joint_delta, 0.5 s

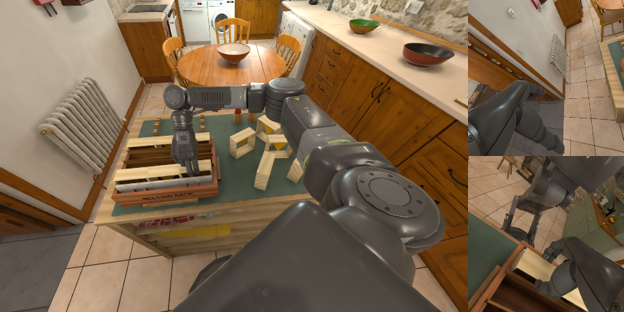R joints 82 36 -88 82 120 -95 -103, 409 -151 138, -2 1 -100, -86 50 2, 41, tips 15 19 124, 23 74 125, 6 75 125, -9 40 59, -20 37 57. L joints -15 128 36 75 118 -76 9, 459 429 530, 0 -1 -100, -100 0 0, 96, tips 15 12 123, 21 -106 124, 4 -106 125, -13 -107 122, -28 -104 102. Torso joints 368. Base. Head -38 50. Camera 54 -46 605, 50 -39 -77, -61 -79 0

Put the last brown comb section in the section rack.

R491499499497493506494487t500499500i500499500m500499500r500500499l500500501 B500500500 E499500
